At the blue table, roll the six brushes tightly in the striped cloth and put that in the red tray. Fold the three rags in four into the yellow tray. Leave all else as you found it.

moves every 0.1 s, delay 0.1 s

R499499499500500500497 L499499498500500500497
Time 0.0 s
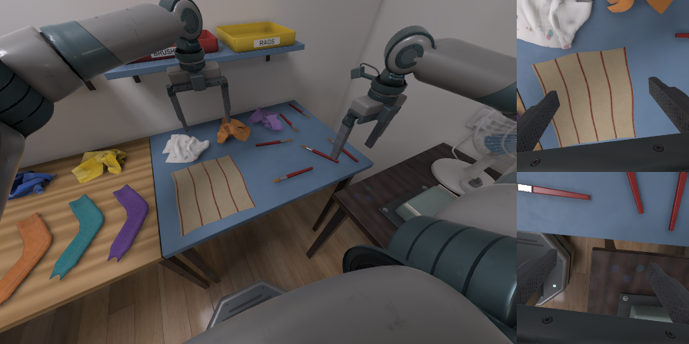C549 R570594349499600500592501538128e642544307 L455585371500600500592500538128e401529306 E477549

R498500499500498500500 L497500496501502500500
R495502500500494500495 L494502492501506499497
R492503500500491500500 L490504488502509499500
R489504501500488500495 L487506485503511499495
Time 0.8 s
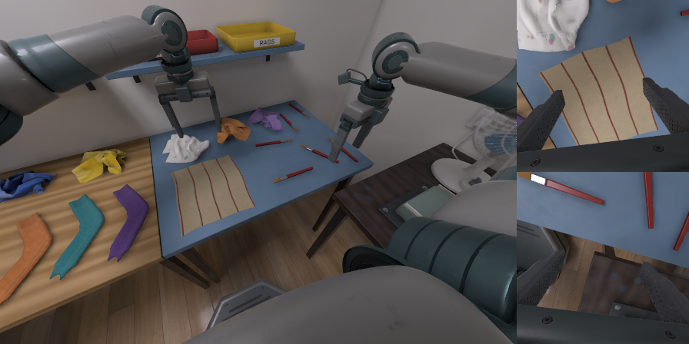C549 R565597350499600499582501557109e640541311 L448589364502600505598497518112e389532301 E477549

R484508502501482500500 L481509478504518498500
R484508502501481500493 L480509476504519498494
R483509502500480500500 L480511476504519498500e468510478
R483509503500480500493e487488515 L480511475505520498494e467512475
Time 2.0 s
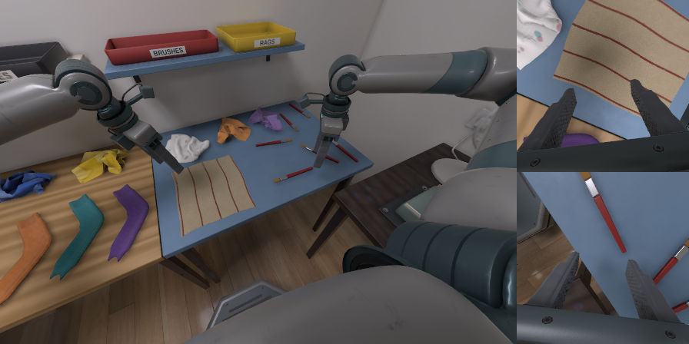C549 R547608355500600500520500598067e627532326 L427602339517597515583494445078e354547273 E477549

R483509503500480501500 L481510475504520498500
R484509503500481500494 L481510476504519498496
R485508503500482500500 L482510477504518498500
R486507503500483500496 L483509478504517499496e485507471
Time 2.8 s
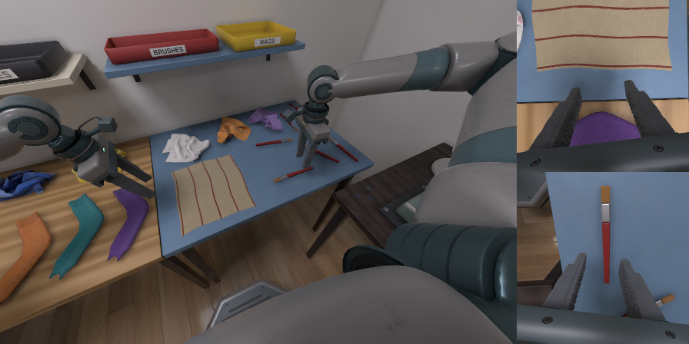C549 R536614357500600500475500597047e616530336 L414608323528595515551498414062e341554250 E477549

R491504501500490500500 L490505486502510499500
R493503501500491501500e491497506 L492504488501508499500
R495502501500494501500 L494503491501506499500
R498500500500497500497 L497501495501503500497
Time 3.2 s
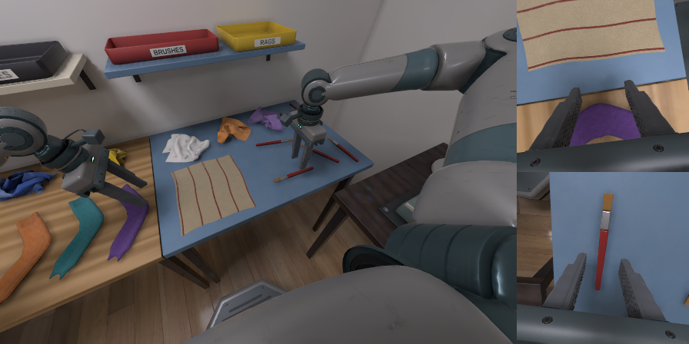C549 R533616358500600500463500593047e613530338 L411611319531594513540500408062e338557244 E477549

R500500499500499500497 L499500498500501500497
L500499499500500500500
hold
R500499499
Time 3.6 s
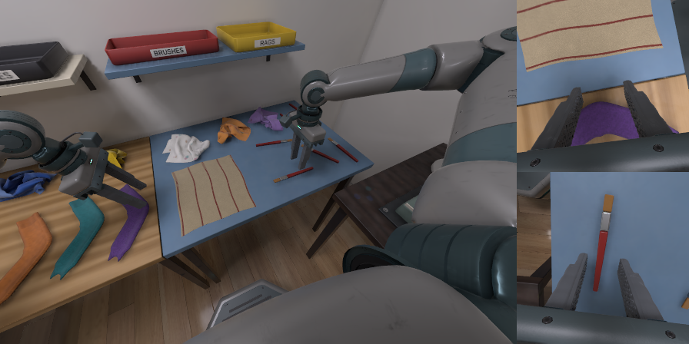C549 R533617358500600500461500592044e613529338 L410611318532594513538500408059e338557242 E477549

L500500499
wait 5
L500498499
R501498498
hold
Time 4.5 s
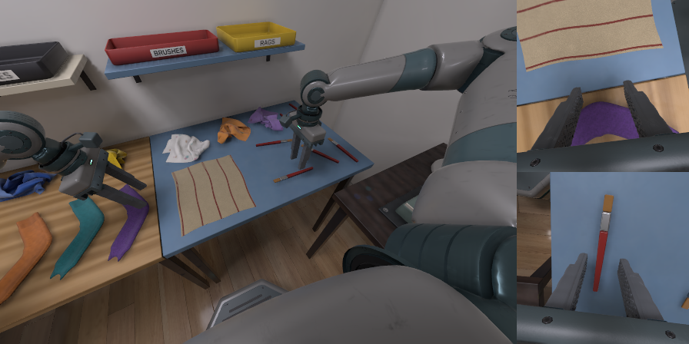C549 R533617358500600500461500592044e613529338 L410611318532594513538500408059e338557242 E477549

hold
R500499499
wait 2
R499503499
R499510498501500500496
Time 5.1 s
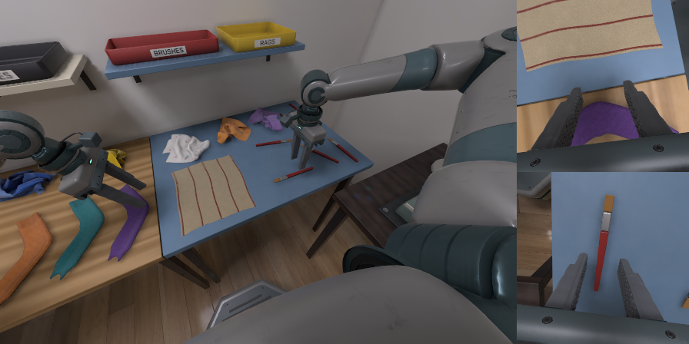C549 R533616358500600500461500592044e613529338 L410611318532594513538500408059e338557242 E477549

R498517497
R497523496500500500495
R497525496
R497526496
